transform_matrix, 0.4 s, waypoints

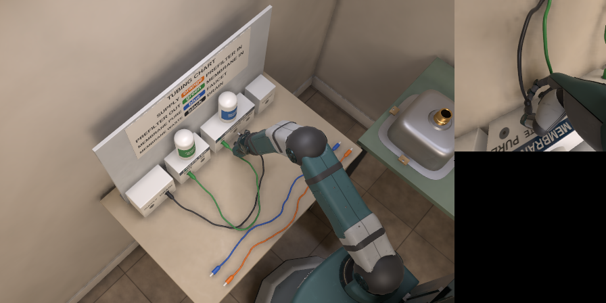R 681 -100 823, 66 -55 -51, -4 65 -76, 3, tips 17 33 107, 24 56 110, 6 46 62. Camera 147 403 2287, 32 -26 -91, -62 -79 1
matrix: -0.751 -0.044 0.659 0.681 -0.523 0.648 -0.553 -0.100 -0.403 -0.760 -0.510 0.823; gripper: 0.003; thumb: 0.017 0.033 0.107; index: 0.024 0.056 0.110; middle: 0.006 0.046 0.062

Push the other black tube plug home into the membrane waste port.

matrix: -0.727 0.006 0.687 0.693 -0.519 0.651 -0.554 -0.098 -0.450 -0.759 -0.470 0.827; gripper: 0.000; thumb: 0.019 0.039 0.103; index: 0.021 0.044 0.103
